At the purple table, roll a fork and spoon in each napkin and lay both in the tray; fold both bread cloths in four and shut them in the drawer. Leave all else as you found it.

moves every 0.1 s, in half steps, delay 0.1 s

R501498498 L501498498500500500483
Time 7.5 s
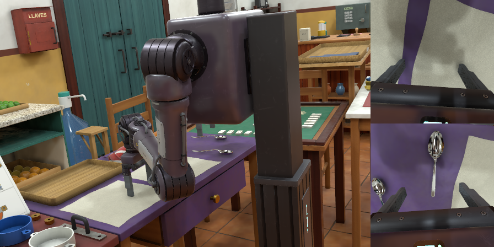C513 R508611669500600500454500411110e578529659 L448632588500600500454500411110e481596506

L499490497
L498478499500500500460
L495460502500500500460
L490446501500500500460
L491446500500500500460
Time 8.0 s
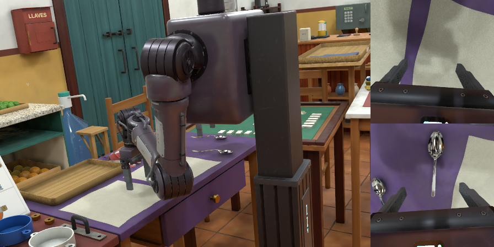C513 R508611669500600500455500411110e578529659 L446626589500600500454500411093e480596507

L494458499500500500460
L496474500500500500468
hold
hold
hold
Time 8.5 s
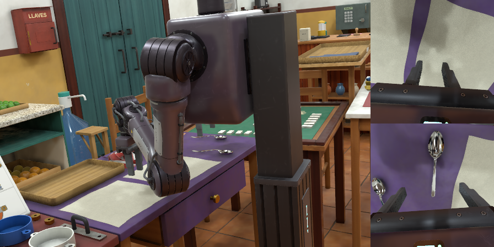C513 R508611669500600500455500411110e578529659 L445618589500600500454500411040e478595511

hold
hold
L501498494
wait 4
L495496504503502504500
L486490513506506510500
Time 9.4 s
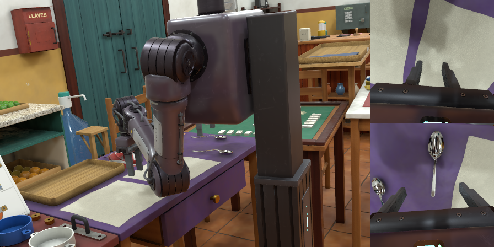C513 R508611669500600500455500411110e578529659 L445618589500600500454500411040e477595511

L474486522508512518500
L467478532512516525500
L461472542513520530500
L458464552515526535500
L458456559517532539500
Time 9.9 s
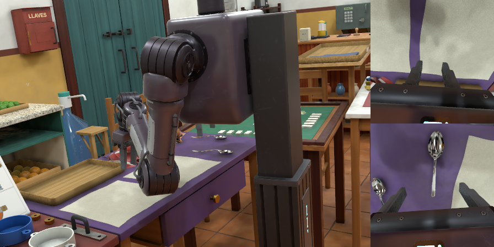C513 R508611669500600500455500411110e578529659 L438613597482598510444497417040e470593511

L460448565518536542500
L464444569517542544500
L474444572516546545500
L485446569516552545500
L495454563513556543500e423452494
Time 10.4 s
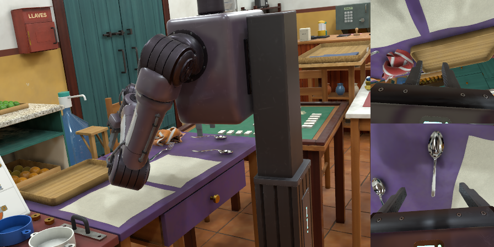C513 R508611669500600500455500411110e578529659 L428599616453580537421481442040e451586511

L502464556506558542500e421442495
L506478542499560538500e422434492
L509496525492560535500e427428487
L505512503485558528500e432422483
L494526481479556522500e439416478
